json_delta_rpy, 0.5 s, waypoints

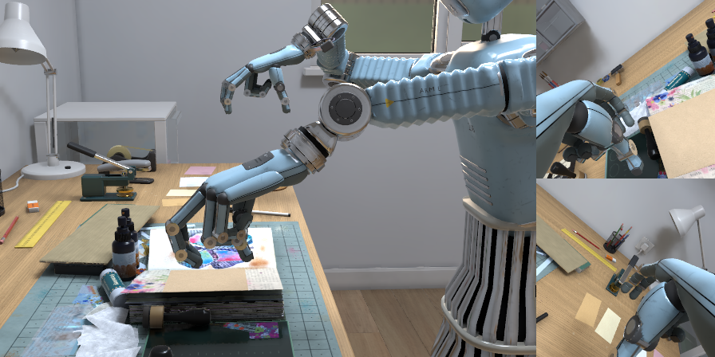R 581 -142 220, 0 0 -100, 100 0 0, 108, tips 16 23 127, 26 154 127, 7 155 127, -9 63 74, -21 60 66. L 653 495 110, 0 0 -100, -99 -15 0, 51, tips 16 -55 128, 26 -123 127, 7 -123 127, -9 -63 72, -21 -61 62. Camera 635 1281 406, -5 -97 -24, -100 5 0

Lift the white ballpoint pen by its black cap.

{"right": {"position": {"x": 9.0, "y": 16.5, "z": -21.9}, "rotation": {"roll": -0.5, "pitch": 0.7, "yaw": 11.8}, "grip": 0.67, "thumb": {"thumb_x": 0.0, "thumb_y": 20.3, "thumb_z": 1.0}, "index": {"index_x": -0.1, "index_y": -24.1, "index_z": 0.0}, "middle": {"middle_x": -0.1, "middle_y": -23.7, "middle_z": 0.0}, "ring": {"ring_x": -0.4, "ring_y": -0.2, "ring_z": -1.7}, "little": {"little_x": 0.6, "little_y": 0.2, "little_z": -3.0}}, "left": {"position": {"x": -14.4, "y": -60.7, "z": 4.9}, "rotation": {"roll": 0.0, "pitch": 0.0, "yaw": -15.0}, "grip": 0.20, "thumb": {"thumb_x": 0.2, "thumb_y": -16.0, "thumb_z": -1.1}, "index": {"index_x": 0.0, "index_y": 11.8, "index_z": 1.0}, "middle": {"middle_x": 0.0, "middle_y": 12.7, "middle_z": 0.1}, "ring": {"ring_x": -0.1, "ring_y": 0.0, "ring_z": 0.0}, "little": {"little_x": 0.7, "little_y": -0.1, "little_z": 0.1}}}
